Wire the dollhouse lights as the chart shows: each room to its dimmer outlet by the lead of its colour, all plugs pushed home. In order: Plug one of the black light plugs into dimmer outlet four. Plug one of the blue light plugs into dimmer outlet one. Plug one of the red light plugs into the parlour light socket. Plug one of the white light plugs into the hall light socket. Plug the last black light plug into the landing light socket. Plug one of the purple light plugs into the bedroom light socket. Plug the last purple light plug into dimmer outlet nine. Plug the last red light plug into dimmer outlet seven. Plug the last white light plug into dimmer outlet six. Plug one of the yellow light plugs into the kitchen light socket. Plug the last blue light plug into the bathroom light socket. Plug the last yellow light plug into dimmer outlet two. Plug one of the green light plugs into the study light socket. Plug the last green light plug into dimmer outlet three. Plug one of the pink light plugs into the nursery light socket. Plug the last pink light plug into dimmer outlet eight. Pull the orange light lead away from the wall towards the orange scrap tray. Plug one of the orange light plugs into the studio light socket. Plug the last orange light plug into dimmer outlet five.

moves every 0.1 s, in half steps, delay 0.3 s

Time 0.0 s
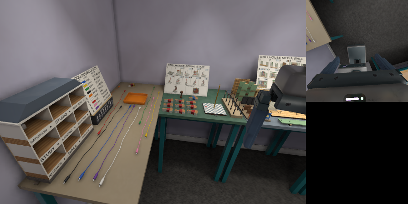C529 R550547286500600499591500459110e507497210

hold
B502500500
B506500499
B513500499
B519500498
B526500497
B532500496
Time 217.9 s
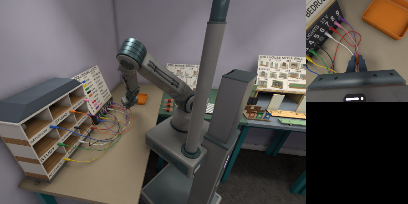C529 R447643475469586540579500562010e474532388

R438522500509446515500e450576506
R439526502508448516500e449574524
R444526502507450519500e453568537
R448524502506454517500e460558543
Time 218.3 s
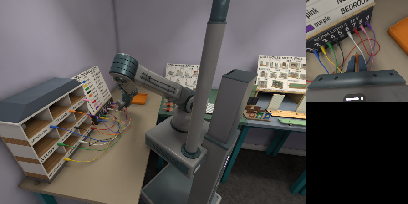C529 R433646473450581529550500587010e466545386

R462520500504464514500e470546540
R476512500502476510500e480530529
R489504501501488506500
hold
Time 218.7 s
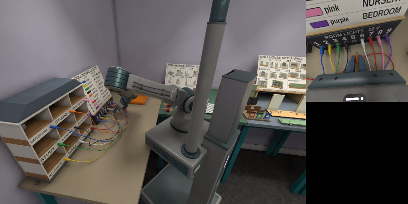C529 R422651473434574514520500598010e457557393

hold
hold
hold
R500500500
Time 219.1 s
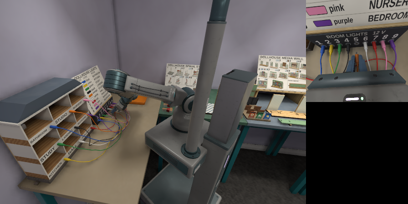C529 R421651473431572510515500599010e456559395

R495500503
R486498504
R478496506
R472494506500502500500
R474494506
R477496507
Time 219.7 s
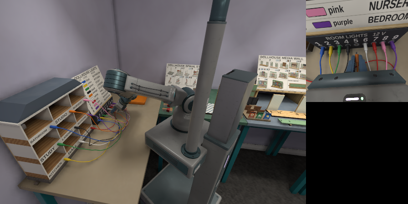C529 R418651474431572510515500599010e456559396

R480498505
R482500504e498506501
R484500503e498508496
R482500504
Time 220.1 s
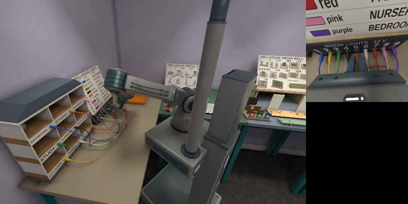C529 R414650475431572511516500599010e456558396

R478500504
R476500505
R473500504
R478500504
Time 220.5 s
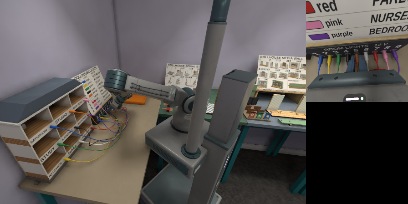C529 R412650475432573511516500599010e456559396

R478500504
hold
hold
R489500501
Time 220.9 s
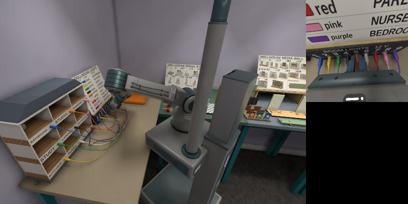C529 R411650475433573511516500599010e456559397

R502500499
R504500498
R504500498501500502510
R502500499500500500509
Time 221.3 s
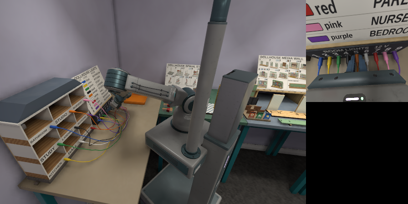C529 R411650475432573511516500599010e456558396

R503498501
hold
hold
hold
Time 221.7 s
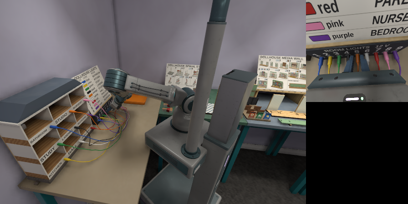C529 R411650475432572511516500599019e456559396

hold
hold
R499500503
hold
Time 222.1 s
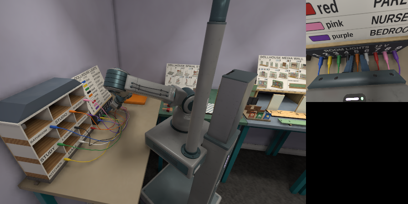C529 R411650475432572511516500599019e456558396

hold
hold
R508496498e500502496
R516490497e503496496
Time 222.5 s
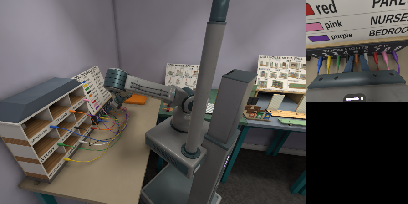C529 R411650476432572511516500599019e456559397

R529480495e507484492
R541470494e513472494
R558458497e518462496
R569450501500500500540e521454501
R575444509500500500540e522450510
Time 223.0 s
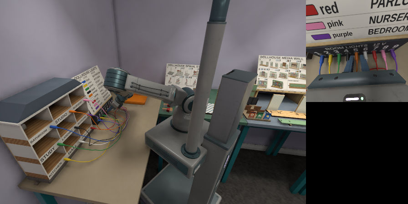C529 R415648475432572511516500599019e457556395

R576440517500500500540e523448520
R573440534499498498540e519454535
R563442550499496498540e515458551
R550446569500496500517e508470569
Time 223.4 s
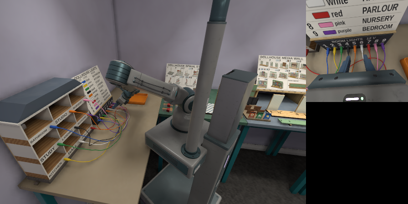C529 R429637476431572511516500599064e462546397

R541448583500496500500e506478579
R537450589500496500500e506484583
R535448590500496500500e510486583
R536448587500496500500e512488583
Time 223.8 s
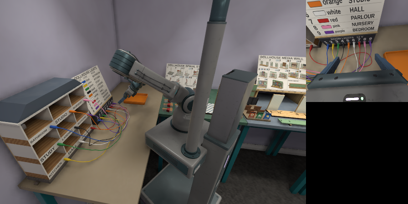C529 R441626487431572510514500599110e464539409

R537450589500496500500e514490582
R535450590500496500500e518492582
R534450588500496500500e522496580
R534452583500496500500e522498576
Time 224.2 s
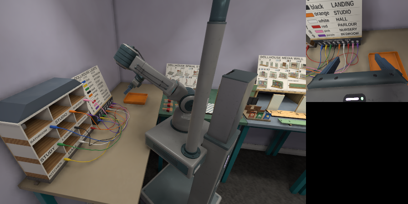C529 R448615504431572507511500599110e466536426

R533456575500496500500e521498569
R524466557e518500553
R515478537500498500500
R506490517
